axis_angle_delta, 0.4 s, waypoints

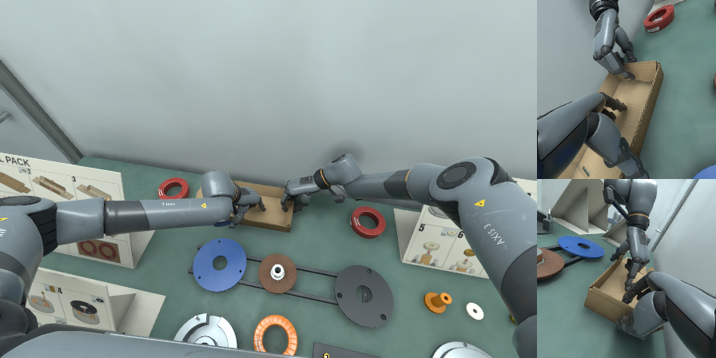R 541 -24 31, -20 18 -96, 9 98 16, 5, tips 17 33 124, 25 63 124, 6 45 67, -13 41 61. L 503 118 23, -12 12 -99, -74 65 17, 73, tips 17 13 122, 29 -109 122, 6 -44 75, -13 -40 67. Base. Head 6 52. Camera 115 9 719, 62 6 -78, 10 -99 0

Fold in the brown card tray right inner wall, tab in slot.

right position: 0.0 -0.4 -2.3; rotation: -0.95 0.27 0.13 4.7; gripper: 0.0; thumb: 0.1 1.4 -0.4; index: -0.1 -0.9 -0.3; middle: 0.0 -0.1 -0.1; ring: 0.0 0.1 -0.3
left position: 0.1 0.1 -1.0; rotation: 0.64 0.76 -0.13 2.3; gripper: 7.2; thumb: 0.0 0.0 0.0; index: 0.0 -0.1 -0.1; middle: 0.0 0.0 0.0; ring: 0.0 0.0 0.0
base: 0.0 0.0 0.0
head: -0.1 -0.1
